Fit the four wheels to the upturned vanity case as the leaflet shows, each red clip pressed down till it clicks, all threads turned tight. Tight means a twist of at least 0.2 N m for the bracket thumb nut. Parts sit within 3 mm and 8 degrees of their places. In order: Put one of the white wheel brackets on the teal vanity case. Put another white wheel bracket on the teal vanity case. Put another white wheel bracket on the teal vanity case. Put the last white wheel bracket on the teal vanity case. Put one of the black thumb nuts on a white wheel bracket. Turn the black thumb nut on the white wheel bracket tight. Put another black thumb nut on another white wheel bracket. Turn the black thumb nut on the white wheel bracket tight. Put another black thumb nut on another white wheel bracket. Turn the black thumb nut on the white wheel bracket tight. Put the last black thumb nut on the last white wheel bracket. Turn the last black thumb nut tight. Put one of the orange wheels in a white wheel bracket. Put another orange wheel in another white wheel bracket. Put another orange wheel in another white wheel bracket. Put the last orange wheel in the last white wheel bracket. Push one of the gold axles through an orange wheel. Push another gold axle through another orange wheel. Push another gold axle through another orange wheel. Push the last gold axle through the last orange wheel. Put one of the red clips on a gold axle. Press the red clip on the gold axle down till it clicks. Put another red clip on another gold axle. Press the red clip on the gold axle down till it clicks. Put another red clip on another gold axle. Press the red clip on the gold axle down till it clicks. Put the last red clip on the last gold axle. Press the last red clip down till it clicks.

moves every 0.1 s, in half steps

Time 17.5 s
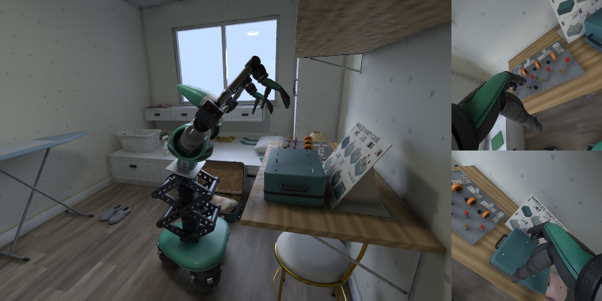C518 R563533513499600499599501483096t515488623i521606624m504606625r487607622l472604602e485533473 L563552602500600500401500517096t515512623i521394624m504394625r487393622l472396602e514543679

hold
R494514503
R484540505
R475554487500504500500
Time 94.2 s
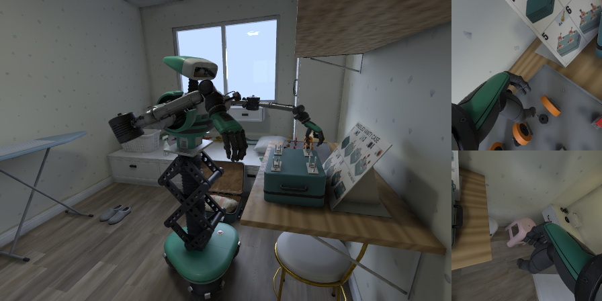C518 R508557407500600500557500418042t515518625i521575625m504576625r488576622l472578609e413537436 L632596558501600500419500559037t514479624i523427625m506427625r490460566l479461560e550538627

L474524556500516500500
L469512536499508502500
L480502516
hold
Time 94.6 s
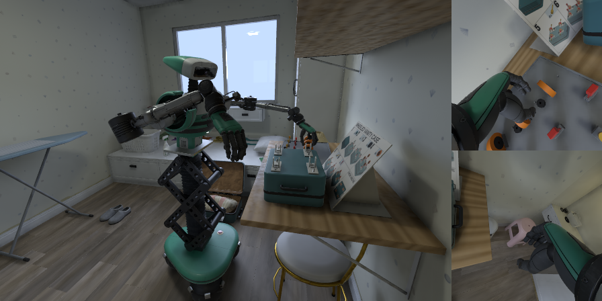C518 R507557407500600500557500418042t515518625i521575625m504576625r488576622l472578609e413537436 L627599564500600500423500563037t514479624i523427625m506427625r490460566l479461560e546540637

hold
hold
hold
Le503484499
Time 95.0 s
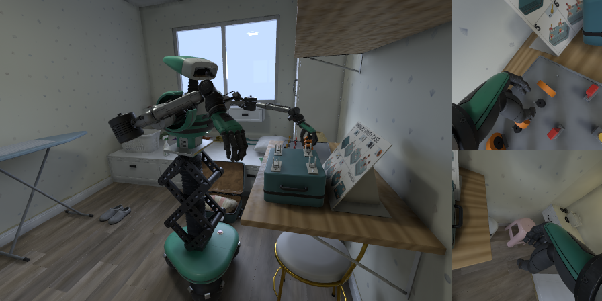C518 R508557407500600500557500418042t515518625i521575625m504576625r488576622l472578609e413537436 L627599564500600500423500563037t514479624i523427625m506427625r490460566l479461560e546540637

L498500499e504470497
Le506466494
L499498497e505464491
L499500497e502466492
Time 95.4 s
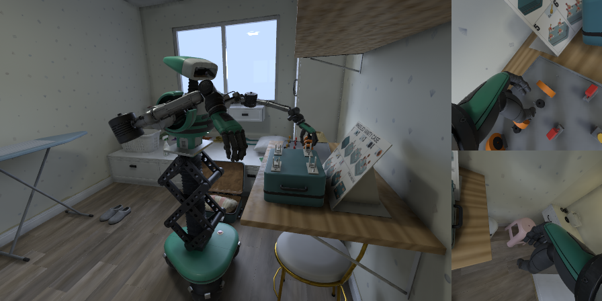C518 R508557407500600500557500418042t515518625i521575625m504576625r488576622l472578609e413537436 L628599564500600500423500563037t514479624i523427625m506427625r490460566l479461560e547533636

L499500497e504468489
Le504474489
hold
hold
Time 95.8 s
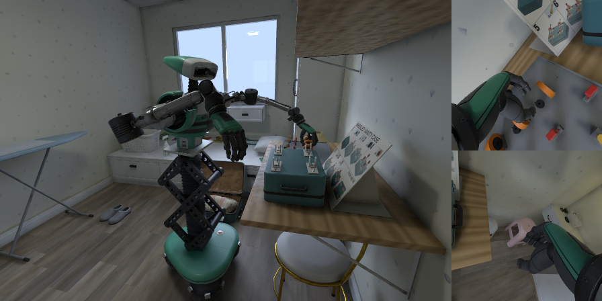C518 R508557407500600500557500418042t515518625i521575625m504576625r488576622l472578609e413537436 L628599564500600500422500563037t514479624i523427625m506427625r490460566l479461560e548528634

hold
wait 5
L497506501
L497516501500498500500
L497532501
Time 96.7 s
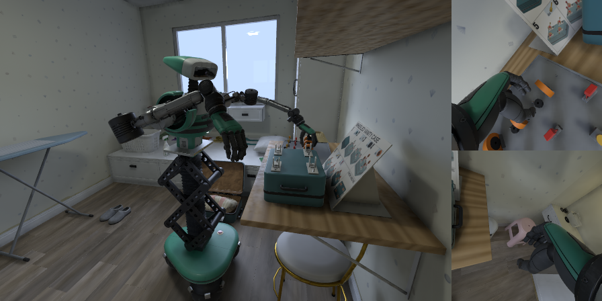C518 R508557407500600500557500418042t515518625i521575625m504576625r488576622l472578609e413537436 L627601564500600500422500563037t514479624i523427625m506427625r490460566l479461560e548528634

L499544502
L500550500
L500548500
L500536500e504510489
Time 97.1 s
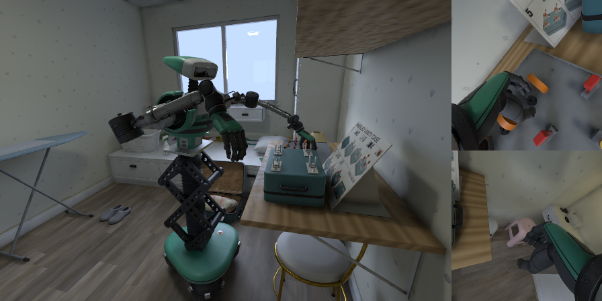C518 R508557407500600500557500418042t515518625i521575625m504576625r488576622l472578609e413537436 L627611564500600500422500563037t514479624i523427625m506427625r490460566l479461560e549533632

L502524501
L500510500
L497504501
hold
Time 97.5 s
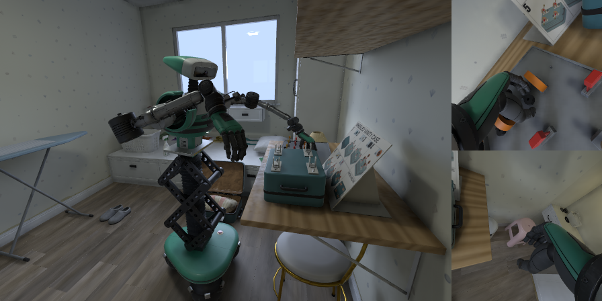C518 R508557407500600500557500418042t515518625i521575625m504576625r488576622l472578609e413537436 L627614564500600500422500563037t514479624i523427625m506427625r490460566l479461560e549533631

Lt501497500i500502500m500503500
Lt501495500i500504500m500505500
Lt500495500i500504500m500505500
Lt500496500i500504500m500505500
Lt500496500i500504500m500505500
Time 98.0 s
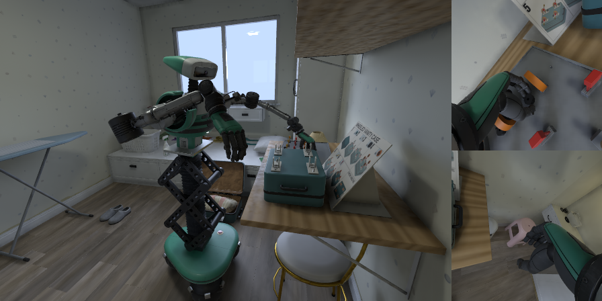C518 R508557407500600500557500418042t515518625i521575625m504576625r488576622l472578609e413537436 L627614564500600500422500563026t515474624i523432625m506433625r490460566l479461560e549533631

Lt500496500i500504500m500505500
Lt500496500i500504500m500505500
Lt500501500i500505500m500501500
Lt500499500i501500500m500501500
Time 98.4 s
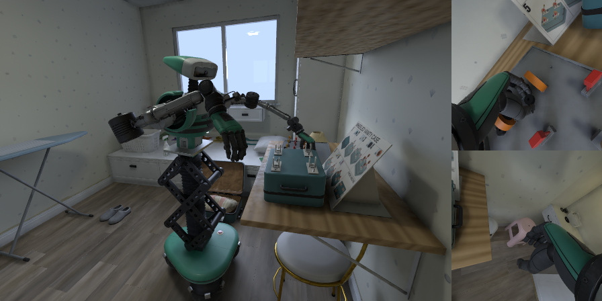C518 R508557407500600500557500418042t515518625i521575625m504576625r488576622l472578609e413537436 L627614564500600500422500563021t515472625i523436626m506437626r490460566l479461560e549533631

Lt500493498i500501499m500503498r500500499l500500499
Lt501488497i499503499m500505498r500500497l501500497
Lt501492498i499503499m500503498
Lt501493498i499504499m500504498r500500497l501500497
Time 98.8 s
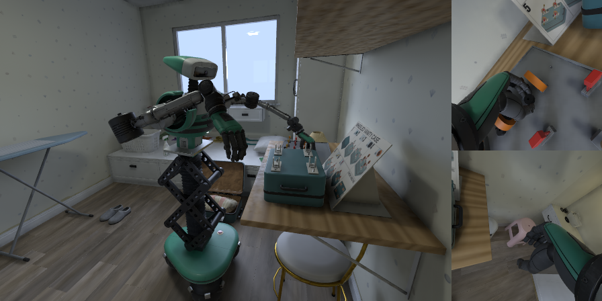C518 R508557407500600500557500418042t515518625i521575625m504576625r488576622l472578609e413537436 L627614564500600500422500563019t515470624i524435625m506438625r490460564l479461557e549533631

Lt501492498r500500497l501500497
hold
Lm500504499r500500497l500500498
Lt500491498i500505499l500500498
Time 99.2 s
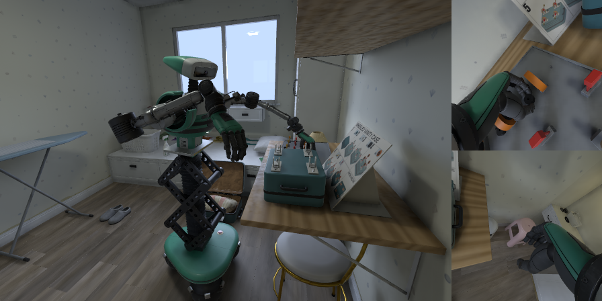C518 R508557407500600500557500418042t515518625i521575625m504576625r488576622l472578609e413537436 L627614564500600500422500563019t515470624i523436625m506438625r490460560l479461554e549533631

L500494500r500499497
L500470500l500499498
L503442499500498500500m500505498r500499498
L511420488500492500500r500499498l500499499
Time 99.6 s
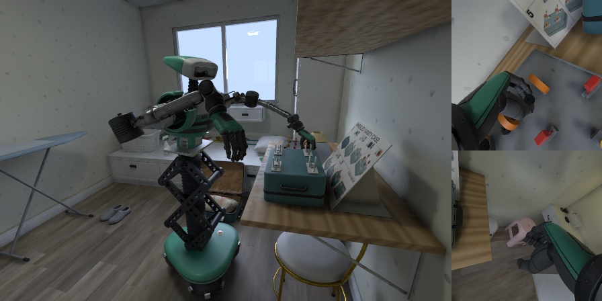C518 R508557407500600500557500418042t515518625i521575625m504576625r488576622l472578609e413537436 L627608564500600500422500562018t515470624i524436625m506438625r490459558l479460552e548531633

L519412478499484502500e502458483
L517414468499474502500
L511420463502466501500t502491497r499498499l500499499
L502426455502462501500
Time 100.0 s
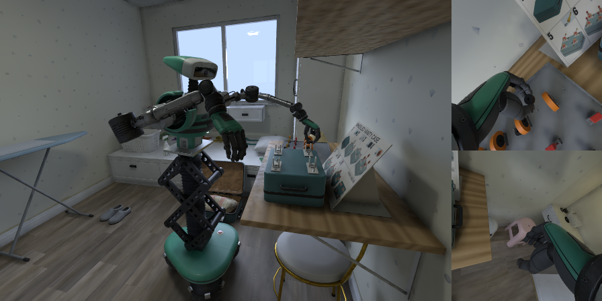C518 R508557407500600500557500418042t515518625i521575625m504576625r488576622l472578609e413537436 L631589558500600500412500547018t515470624i524436625m507438625r490458556l478460551e549522628

L491432450500462500500t502490497l500499500
L479440443500462500500t501489497i498506498m499506498l500499500e498450449
L470450438500460500500
L462460436500460500500t501488497
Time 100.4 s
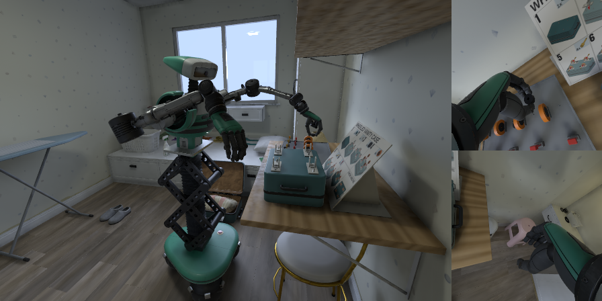C518 R508557407500600500557500418042t515518625i521575625m504576625r488576622l472578609e413537436 L627576546500600499402500519018t516470624i523436625m506439625r490457556l478458551e549512617

L453468436502462501500
L446476436502462501500
L443484437500462500500
L440492440499462502500e488482430
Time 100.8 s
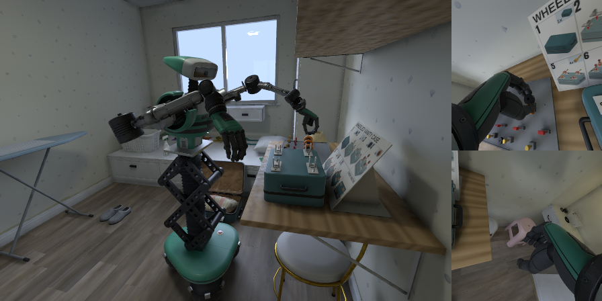C518 R508557407500600500557500418042t515518625i521575625m504576625r488576622l472578609e413537436 L616571532501600499400501490018t516470624i523436625m506439625r490457556l478458551e548507604

L438496443501462503500
L434500446502462501500e490504435
L433504447500462500500e493516437
L430508453500462500500
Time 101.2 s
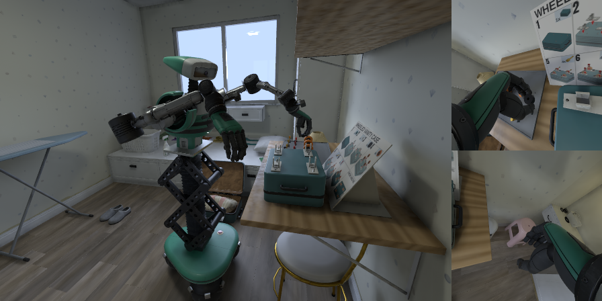C518 R508557407500600500557500418042t515518625i521575625m504576625r488576622l472578609e413537436 L602571520501600499407500462018t516470624i523436625m506439625r490457556l478458551e545506590

L428510456501462503500
L426512460501462503500
L423512465502462501500
L418514476500464500500e490522460
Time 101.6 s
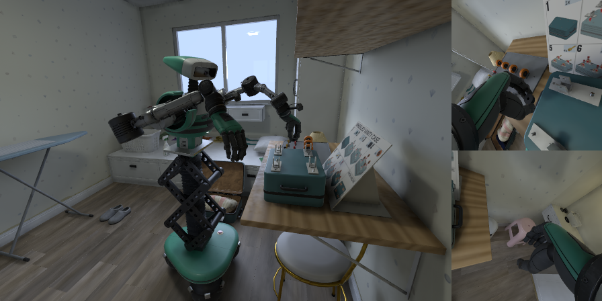C518 R508557407500600500557500418042t515518625i521575625m504576625r488576622l472578609e413537436 L586573511501600499422500437018t516470624i523436625m506439625r490457556l478458551e542509577

L417512485500468500500e500534475
L429508500500478500500
L447504510500490500500t500489497i499507498e502496505
L472500510e499486506
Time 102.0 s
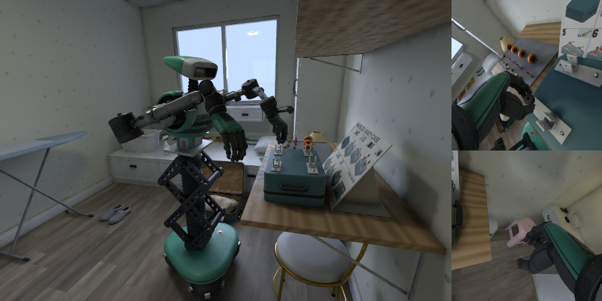C518 R508557407500600500557500418042t515518625i521575625m504576625r488576622l472578609e413537436 L570576510502600499434500425018t516470624i523436625m506439625r490457556l478458551e542512575

L491500504501500503500t499491498i500506499m501504499
Li500505499
Lt500492498
Lt501491498
